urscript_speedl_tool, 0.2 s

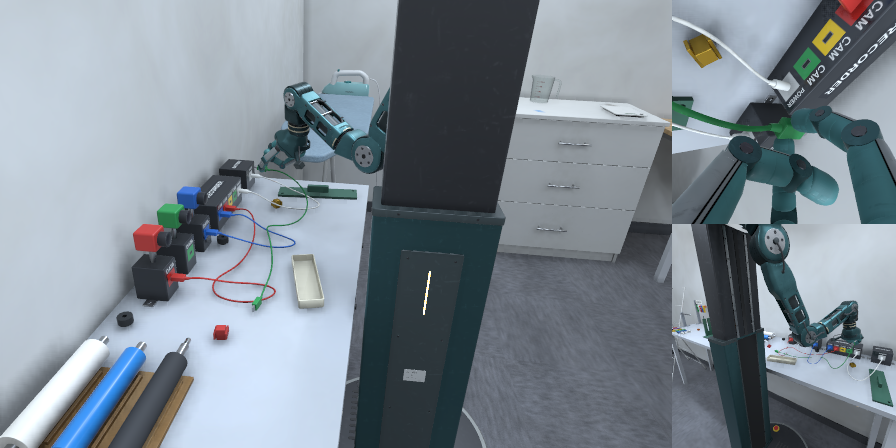R -186 463 1283, -65 73 20, -75 -66 -2, 24, tips 0 30 106, 14 8 152, -14 8 152. Base. Camera 596, 2 45 89, 100 -4 0

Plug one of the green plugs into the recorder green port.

speedl(in_tool([0.023, -0.018, 0.154, 0.58, 0.34, 0.18]), a=5)
rq_move(239)
set_thumb([0.000, 0.000, 0.000])
set_index([0.000, 0.000, 0.000])
set_middle([0.000, 0.000, 0.000])
set_base([0.000, 0.000, 0.00])
